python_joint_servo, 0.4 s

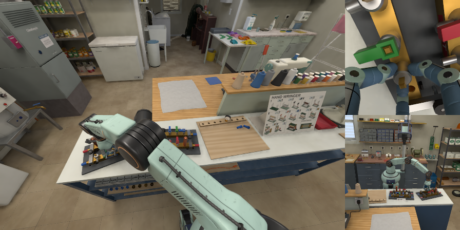R joints -51 59 54 -7 62 84, 405 520 62, 0 0 -100, 86 -51 0, 17, tips 0 -16 145, 14 9 145, -15 9 145. Torso joints 284. Base. Head -6 47. Camera 50 200 715, 68 -7 -73, -11 -99 0
arm.servo_j([-0.888, 1.032, 0.951, -0.115, 1.081, 1.475])
arm.gripper.move(0.017)
arm.move_thumb(0.000, -0.016, 0.145)
arm.move_index(0.014, 0.009, 0.145)
arm.move_middle(-0.015, 0.009, 0.145)
torso.move(0.284)
base.move(0.000, 0.000, 0.000)
head.move(-0.106, 0.821)

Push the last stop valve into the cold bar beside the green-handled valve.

arm.servo_j([-0.888, 1.025, 0.957, -0.116, 1.084, 1.474])
arm.gripper.move(0.000)
arm.move_thumb(0.000, -0.008, 0.140)
arm.move_index(0.003, 0.003, 0.138)
arm.move_middle(-0.003, 0.002, 0.139)
head.move(-0.108, 0.821)
